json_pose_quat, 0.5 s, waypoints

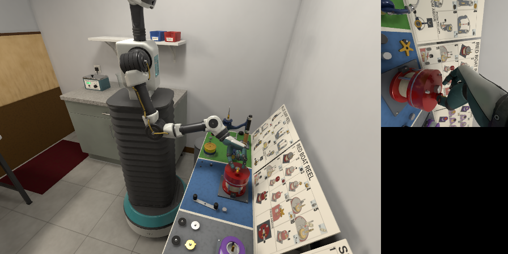R 515 -380 147, 10 -67 -74, 99 12 2, 18, tips 15 23 124, 16 70 126, 6 44 73, -10 40 63, -21 39 57. Base. Camera 334 -1015 712, -6 86 -51, 100 8 2
{"arm": {"position": [0.515, -0.380, 0.147], "rotation": [0.275, 0.619, 0.698, -0.233], "gripper": 0.018, "thumb": [0.015, 0.023, 0.124], "index": [0.016, 0.070, 0.126], "middle": [0.006, 0.044, 0.073], "ring": [-0.010, 0.040, 0.063], "little": [-0.021, 0.039, 0.057]}, "base": [0.000, 0.000, 0.000]}

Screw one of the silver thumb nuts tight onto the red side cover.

{"arm": {"position": [0.498, -0.418, 0.195], "rotation": [0.295, 0.521, 0.777, -0.194], "middle": [0.006, 0.044, 0.075], "ring": [-0.010, 0.040, 0.066], "little": [-0.021, 0.039, 0.059]}, "base": [0.000, 0.000, -0.001]}
